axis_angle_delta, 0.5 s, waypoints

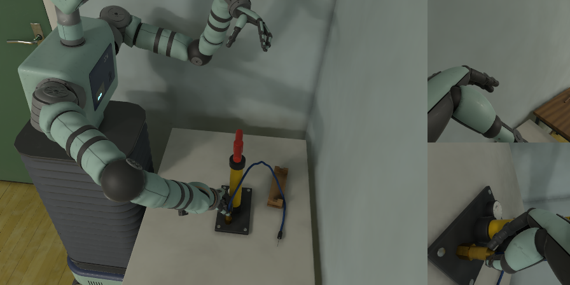R 501 -190 810, 47 -5 -88, 10 99 0, 4, tips 8 27 105, 18 44 104, 4 43 105. L 518 -20 1301, -13 -80 -59, -94 28 -18, 81, tips 13 10 103, 18 -89 104, 3 -90 105. Base. Camera 555 -919 1799, -10 72 -69, 99 14 0

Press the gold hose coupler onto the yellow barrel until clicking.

right position: 0.0 0.0 -0.2; rotation: -0.05 1.00 0.00 0.1; gripper: 1.8; thumb: 0.4 -0.5 0.0; index: 0.0 1.2 0.1; middle: 0.0 1.3 0.0
left position: 0.5 -0.3 -0.2; rotation: 0.42 0.91 0.01 0.2; thumb: 0.0 0.0 0.0
base: 0.0 0.0 0.0
